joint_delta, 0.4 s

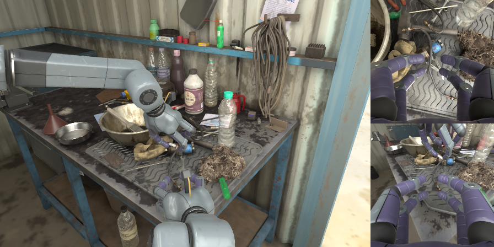R joints 64 -15 -79 82 79 -33 74, 405 559 64, -18 93 -32, 98 19 -1, 25, tips 22 -22 176, 22 22 176, -22 22 176, -22 -22 176. L joints 34 135 -54 100 -74 50 -52, 414 761 88, 28 42 -87, 83 -56 0, 31, tips 22 25 156, 22 -25 156, -22 -27 176, -22 27 176. Torso joints 417. Camera 404 23 539, 5 88 -47, 100 -8 -4

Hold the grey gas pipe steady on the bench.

R498485498481497505496499t500500500i500500500m500500500r500500500 L500500499500500500499499t500500500i500500500m500500499r500500500
